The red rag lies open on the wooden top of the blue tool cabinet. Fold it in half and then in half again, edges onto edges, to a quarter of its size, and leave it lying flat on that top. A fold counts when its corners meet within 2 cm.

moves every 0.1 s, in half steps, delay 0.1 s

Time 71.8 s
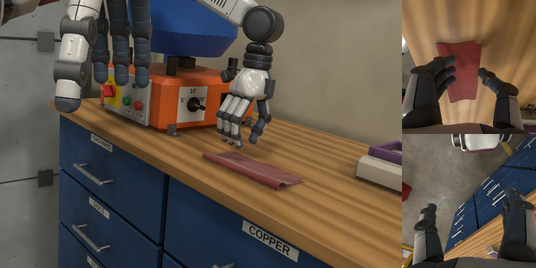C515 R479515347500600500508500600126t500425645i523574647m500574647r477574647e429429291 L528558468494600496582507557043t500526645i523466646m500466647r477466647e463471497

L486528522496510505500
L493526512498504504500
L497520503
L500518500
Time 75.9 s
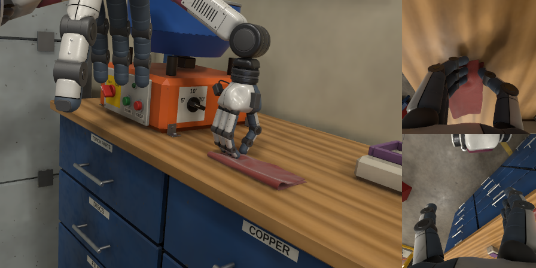C515 R479515346500600500508500600126t500425645i523574647m500574647r477574647e429429291 L525566472497600498585503552017t500527645i523491647m500492647r477492647e461472500

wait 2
L500502500498500504500
L502500501496500509500
L502494501493500510500
L501490498493498510500
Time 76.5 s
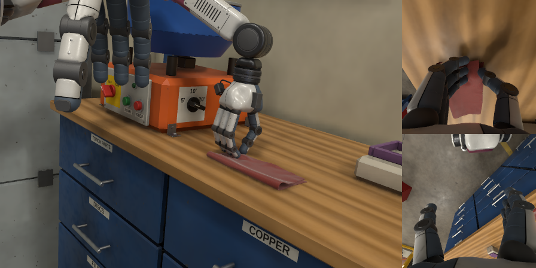C515 R479515347500600500508500600126t500425645i523574647m500574647r477574647e429429291 L526565472494600496585508552017t500527645i523491646m500492647r477492647e462473499

L496482489499494502500
L491476481505492493500
L482476470507490488500
L477484464507490488500
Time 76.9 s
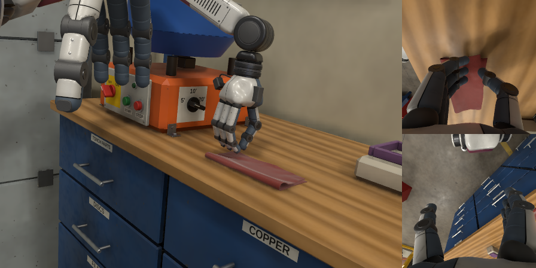C515 R479515346500600500508500600126t500425645i523574647m500574647r477574647e429429291 L524561468496600497582505557017t500527645i523491646m500492647r477492647e460469499

L471492457509490489500
L469496456508490491500e492476494
L472498464505492493500e493482495
L481498474502494496500
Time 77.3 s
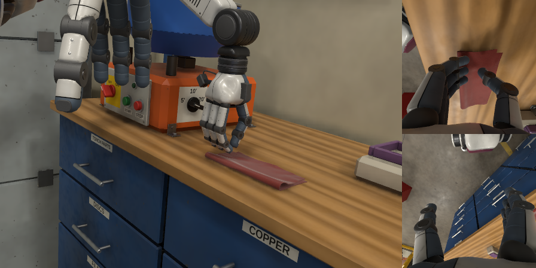C515 R479515346500600500508500600126t500425645i523574647m500574647r477574647e429429291 L518559460503600503578496563017t500527645i523491646m500492647r477492647e458463498

L490500487
L498500495500500500500
hold
hold
hold
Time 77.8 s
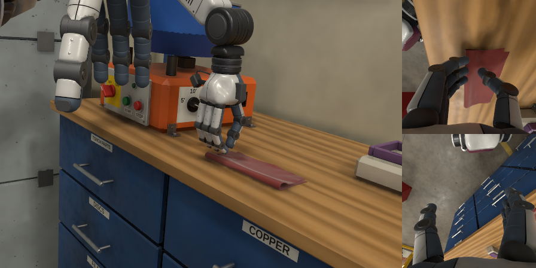C515 R479515347500600500508500600126t500425645i523574647m500574647r477574647e429429291 L517559458504600503577495563017t500527645i523491646m500492647r477492647e458462497

Lt500511500
Lt500525501
Lt500525500
Lt500522499
Lt500517499
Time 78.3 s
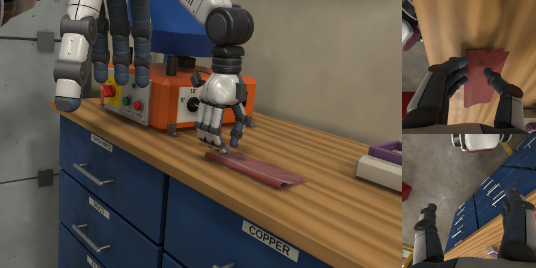C515 R479515347500600500508500600126t500425645i523574647m500574647r477574647e429429291 L517559458504600503577495563037t500546646i523491646m500492647r477492647e458462497

Lt500512499
Lt500510500
Lt500508500
Lt500507500
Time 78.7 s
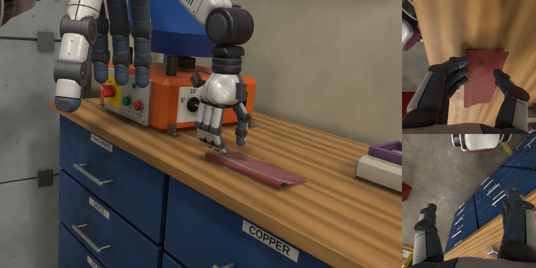C515 R479515347500600500508500600126t500425645i523574647m500574647r477574647e429429291 L517559458504600503577495563050t500559645i523491646m500492647r477492647e458462497

hold
hold
hold
L496504500501500498500
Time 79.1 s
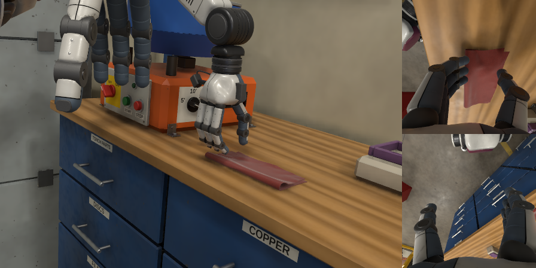C515 R479515347500600500508500600126t500425645i523574647m500574647r477574647e429429291 L517559458504600503577495563057t500566645i523491646m500492647r477492647e458462497

L494510499
L495514502503500499500
L494516504503500499500
L499514506
